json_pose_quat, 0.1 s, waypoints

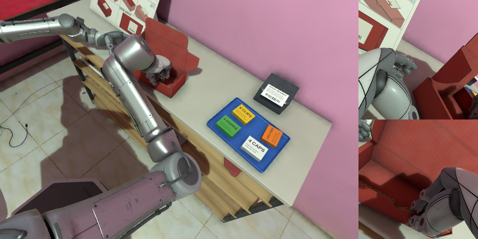R 648 8 810, -1 0 -100, 100 7 -1, 0, tips 17 40 134, 26 54 136, 6 55 135, -11 47 60. L 680 203 809, -2 -96 -27, -100 1 4, 104, tips 8 18 129, 25 -121 130, 7 -121 131, -12 -121 127. Base. Camera 280 -366 1372, 45 30 -84, 66 -75 9
{"right": {"position": [0.648, 0.008, 0.810], "rotation": [0.006, -0.682, -0.731, 0.003], "gripper": 0.000, "thumb": [0.017, 0.040, 0.134], "index": [0.026, 0.054, 0.136], "middle": [0.006, 0.055, 0.135], "ring": [-0.011, 0.047, 0.060]}, "left": {"position": [0.680, 0.203, 0.809], "rotation": [0.441, 0.571, -0.555, 0.414], "gripper": 0.104, "thumb": [0.008, 0.018, 0.129], "index": [0.025, -0.121, 0.130], "middle": [0.007, -0.121, 0.131], "ring": [-0.012, -0.121, 0.127]}, "base": [0.000, 0.000, 0.000]}

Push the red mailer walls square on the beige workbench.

{"right": {"position": [0.638, 0.014, 0.810], "rotation": [0.006, -0.703, -0.711, 0.006], "thumb": [0.018, 0.056, 0.128], "index": [0.023, 0.045, 0.132], "middle": [0.006, 0.048, 0.131], "ring": [-0.012, 0.047, 0.060]}, "left": {"middle": [0.007, -0.121, 0.130]}}
